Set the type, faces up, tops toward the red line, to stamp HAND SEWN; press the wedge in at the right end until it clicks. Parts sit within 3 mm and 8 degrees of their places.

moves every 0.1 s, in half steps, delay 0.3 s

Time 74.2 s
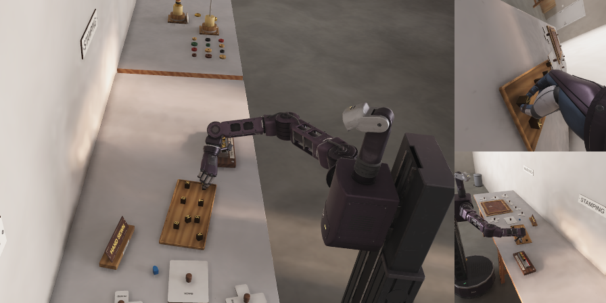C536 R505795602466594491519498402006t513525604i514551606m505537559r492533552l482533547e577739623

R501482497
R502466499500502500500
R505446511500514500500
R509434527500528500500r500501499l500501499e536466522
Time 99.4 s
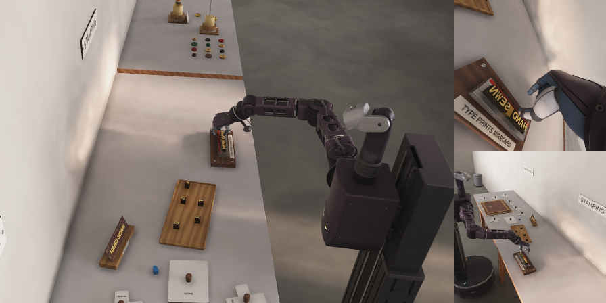C536 R516779657495592538400498490019t513518605i513561605m505537562r491533553l482532548e605729632

R466500372505492502500l500500501e449504492
R466500372507492501500l500500501e443510489
R468502372507492501500
R468500372507492501500
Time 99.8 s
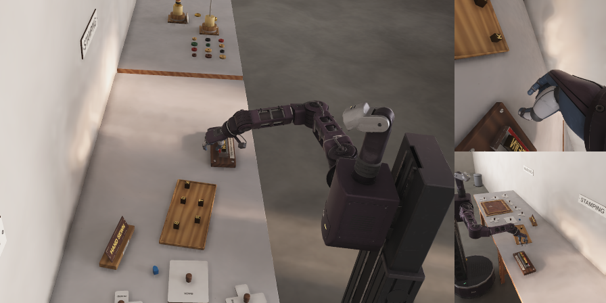C536 R508779630492591542401498484019t513518605i513561605m505537562r491533555l482533549e598730631

R468500372507490501500
R468500372507490501500
R467500375507490501500
R467500373505490502500e406506440
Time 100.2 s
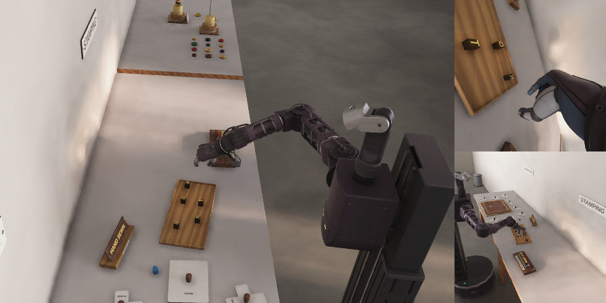C536 R501779604488588546402498478019t513518605i513561605m505537562r491533555l482532550e582734626

R467500371506490504500e405480434
R467500371508492503500e404460423
R468500372508492503500e406448409
R469500374507492501500e415440400
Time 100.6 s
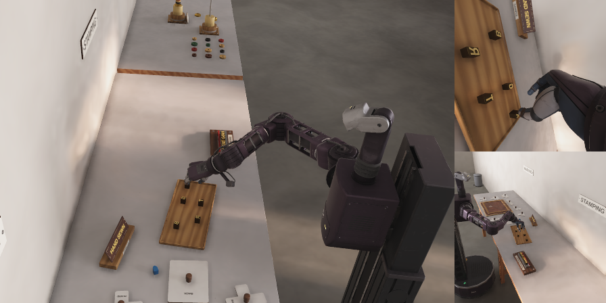C536 R494780577484586549404498471019t513518605i513561605m505537562r491533555l482532550e562735614

R469500374507490501500
R469498374506490504500
R469500374506492504500
R468500372506492504500
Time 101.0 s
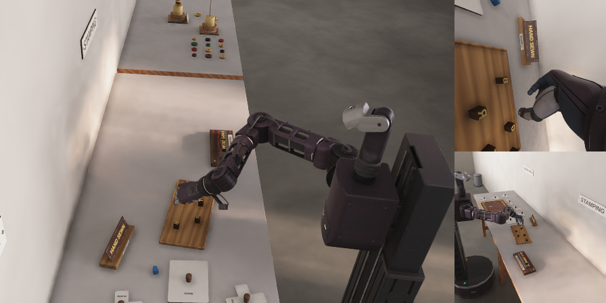C536 R487780551480582553406499466019t513518605i513561605m505537562r491533555l482532550e544726592

R470504371506492504500
R471508378505492504500
R473522390504492503500e491484377
R478536408504494503500e502512398
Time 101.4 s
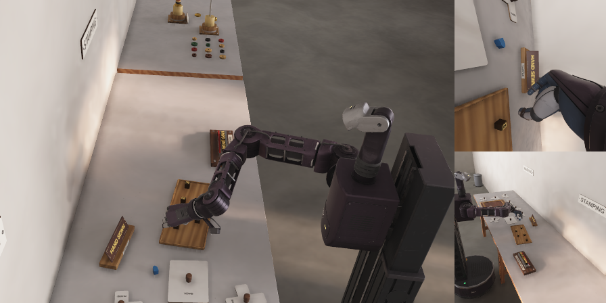C536 R480780524475579556408499460019t513518605i513561605m505537562r491533555l482532550e535729567

R483544437502496504500e509554435
R492554463e513570464
R497544486501498502500e511552483
R500532496e509534495
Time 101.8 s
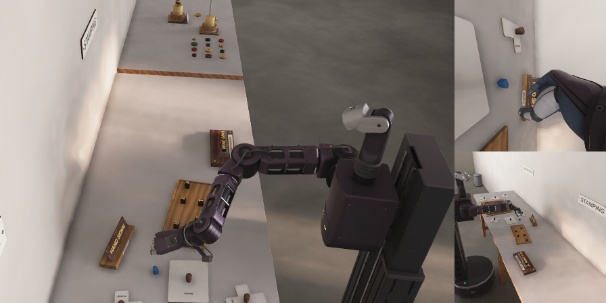C536 R474786502472577557410499456019t513518605i513561605m505537562r491533555l482532550e535734546

R502516499e504520500
R503506501500498500500
hold
hold
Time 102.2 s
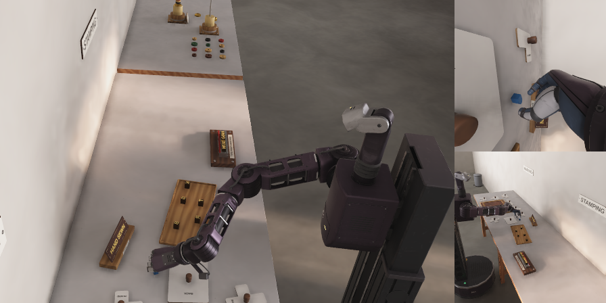C536 R473794499471576557410499455019t513518605i513561605m505537562r491533555l482532550e537742543

hold
R499508498500504500500t500505500i500495500
R498516496498506501500
R500520496498506501500t500505500i500495500e509524486
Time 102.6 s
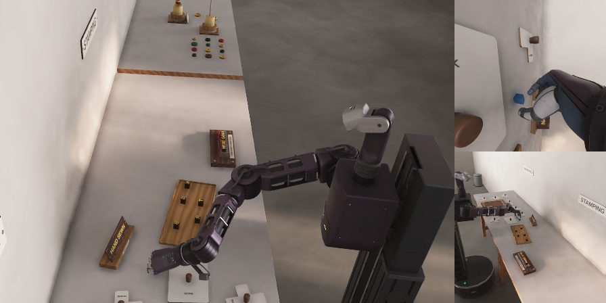C536 R473794499470576557411499455019t513518605i513561605m505537562r491533555l482532550e537742544

R502518499t500505500i500495500e508526494
R502510499t500504500i500495500
Rt500504500i500495500
R502500499t500504500i500495500
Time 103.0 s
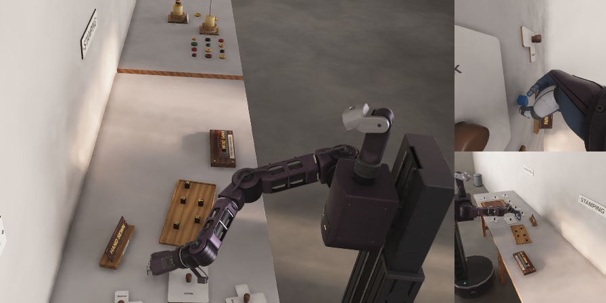C536 R473798499472577557409499458011t513522605i513557605m505537562r491533555l482532550e538747541

Rt500504500i500495500
Rt500501500i500499500
Rt501505498i501495498r500501500l500500499
Rt501508497i502492497m500500497r500500498l501500498
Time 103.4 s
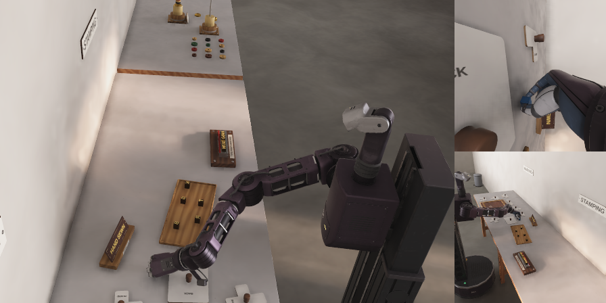C536 R473799499472577558409498458005t513527605i513552606m505537562r491533555l482532550e538747541

Ri501492497
Ri501492498r500500497l501500498
Rm500500497l501500498
Rr500500498
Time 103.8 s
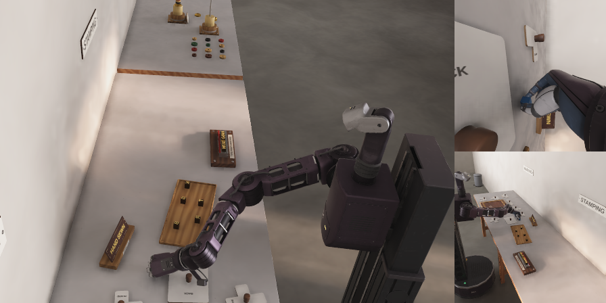C536 R473799499472577558409498458003t513527604i514551605m505537561r492534554l482532549e538747541

Rm500500497r500500498l500500498
R502498499
R502492499497502499500m500500497r500500498
R500486500491506496500
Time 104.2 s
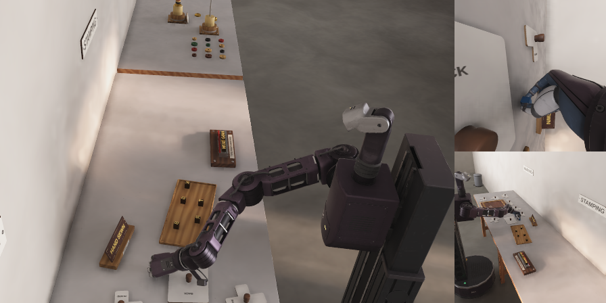C536 R473799499472577558409498458003t513527604i513550606m505537558r492533552l483533547e538747541

R499486503478510491500r500501498l500501499
R497488504467516488500
R498490505460520487500
R498490505454522485500e496496536
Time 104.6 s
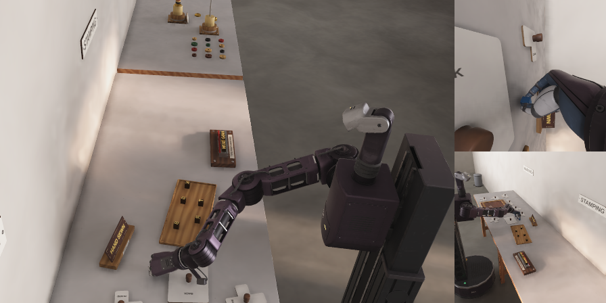C536 R473797499476580554408499461003t513527604i513550606m505537555r492533550l482533545e538746543

R499490507451522487500e493490544
R499492507452522489500e497498547
R499494507451522492500
R499494507449522492500
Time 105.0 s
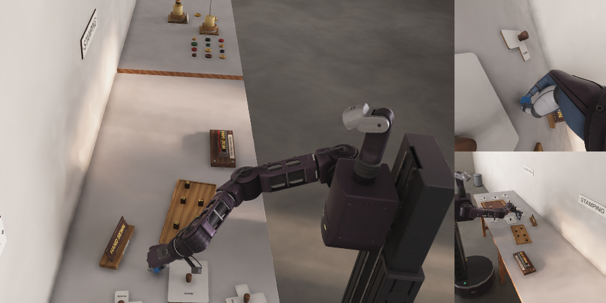C536 R472796499491595529403498475003t513527604i513550606m505537554r492534549l482534545e537745550

R502494508450522494500
R502496508451522496500
R502500508450522499500
R504504507449522501500
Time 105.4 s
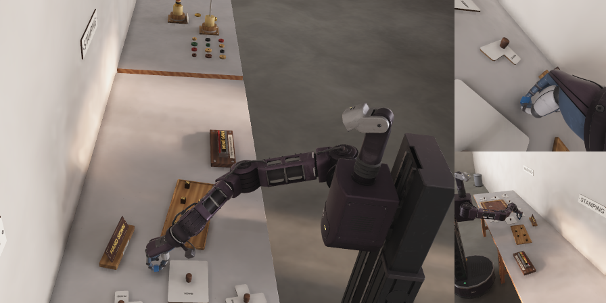C536 R472795500499600494400498492003t513527604i513550606m505537554r492534549l482534545e538749560

R503506505448524504500
R503508505452522507500
R505510504456520507500
R506508504461518507500
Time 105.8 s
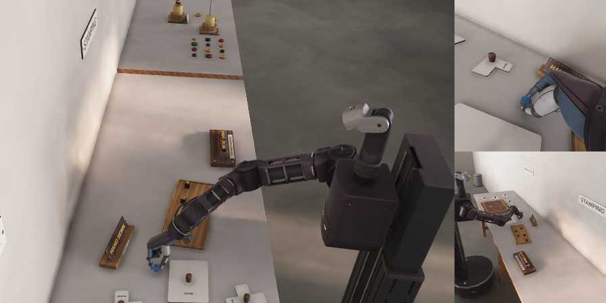C536 R472795501495591458400499509003t513527604i513550606m505537554r492534549l482534545e543759570

R505506502466514508500
R503508501474512507500
R502510499482508505500
R504510498490504503500
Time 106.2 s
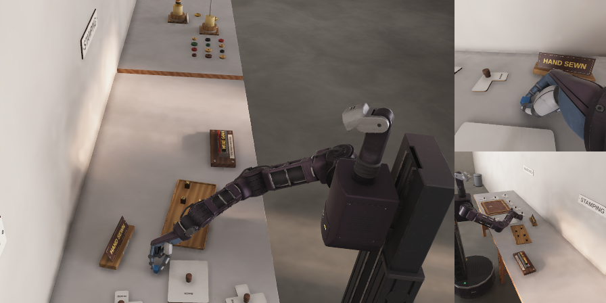C536 R473796501484573434403500524003t513527604i513550606m505537554r492534549l482534545e550770574

R502506499496502502500
hold
R501500497
hold
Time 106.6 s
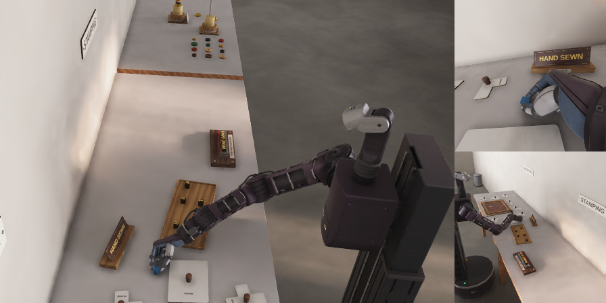C536 R473798501478564427404500528003t513527604i513550606m505537554r492534549l482534545e553774574

hold
R502498499t501506499i501494498r500501499l500501499
Rt500502500i500498500r500501500l500501500
R501498497t500499500i500501500r500499500l500500501
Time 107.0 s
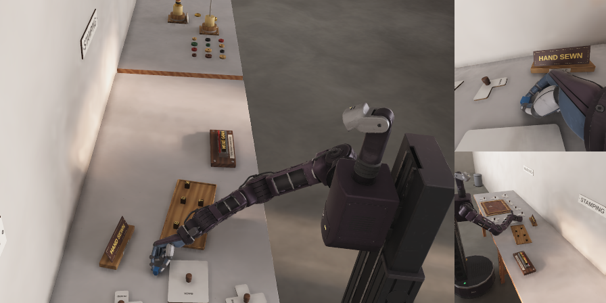C536 R473798501478564427404500529003t513527604i513550606m505537554r492534549l482534545e554774573

R501496497t500497500i500503500r500499500l500499501
R501484497t500495500i500505500l500499500
R502470499503498501500t500488500i499513499m500501503r500500503l500499502
R499474498511488499500t500491500i499510500m500500504l501499503
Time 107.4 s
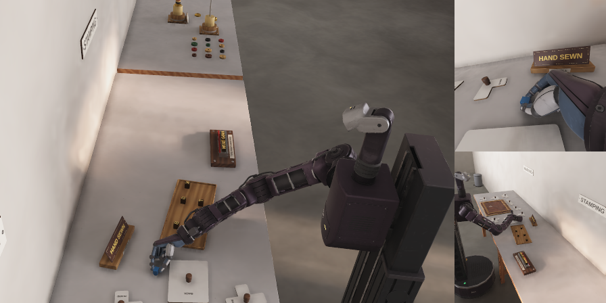C536 R473797501478564427404500529006t513526604i513552606m505537554r492534549l482534545e553774573

R498484496521476496500t500494500m500500503r500499503
R497492495527466495500t500499500m500500505r500500502l501500503
R497494495531460495500m500500504r500500502
R497492495533458499500r500500502
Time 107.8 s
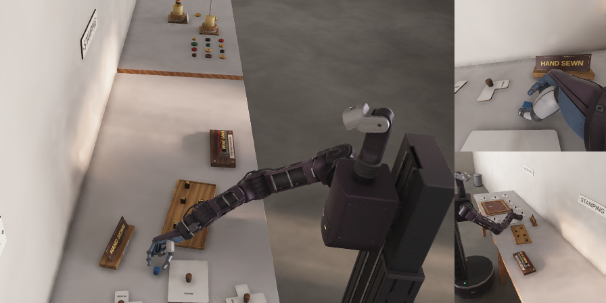C536 R472793501485570430402499520021t513516605i513563606m505537558r492534552l482533547e550768575

R497492495535458502500r500500502l500500501
R499494494534458505500m500500501l500500501
R501494493534458505500r500500501
R500494491533458508500r500500501
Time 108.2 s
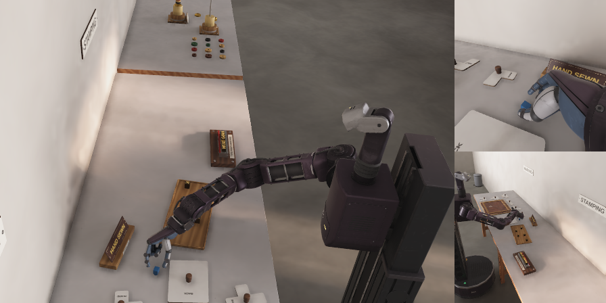C536 R472792501504585447400499490021t513516605i513563606m505537561r492533554l482533549e542756573

R501494493533458512500
R504496494531458516500
R503496492529458517500e492474480
R504498494530458518500
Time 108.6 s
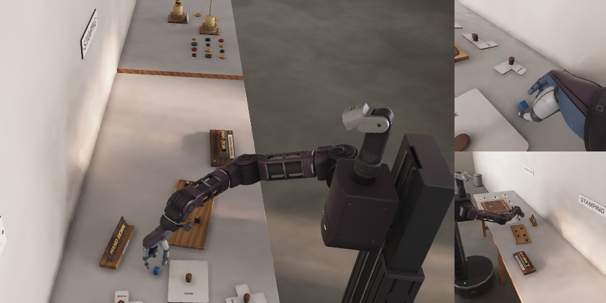C536 R472792500511595471408499460021t513516605i513563606m505537562r492533555l482533550e538748567

R504496494527458522500
R506498495525458523500
R508498494523458524500
R506498495520458526500
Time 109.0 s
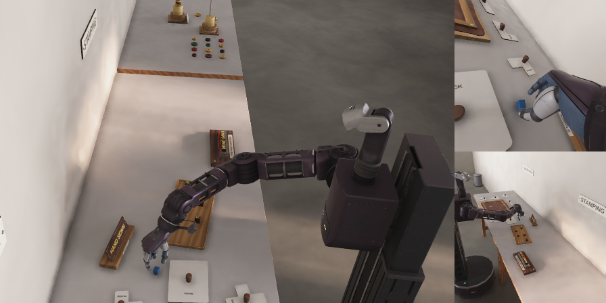C536 R472791500503600494425499434021t513516605i513563606m505537562r492533555l482533550e537744563

R507500496518460527500
R508502498515462526500
R506502499512466523500
R504502500508472520500
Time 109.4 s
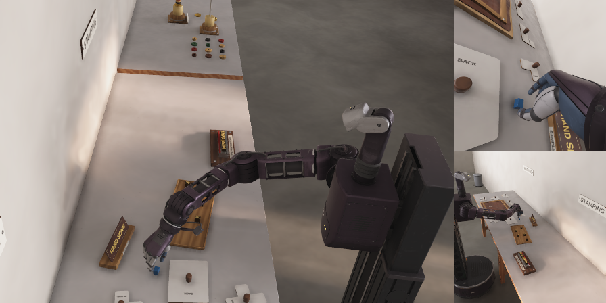C536 R473791499484598508449499414021t513516605i513563606m505537562r492533555l482533550e537743564

R505502497506478517500
R504502498505484513500
R502500499502490508500
R502500499502496504500
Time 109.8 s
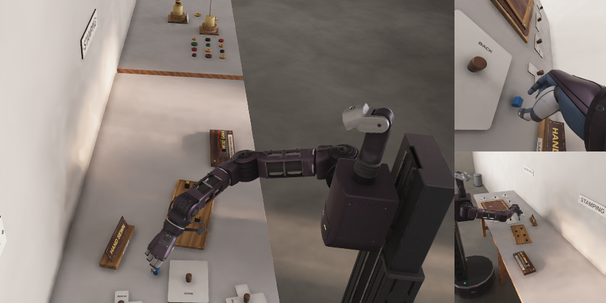C536 R473792499467594510469499405021t513516605i513563606m505537562r492533555l482533550e537744567

hold
hold
hold
hold
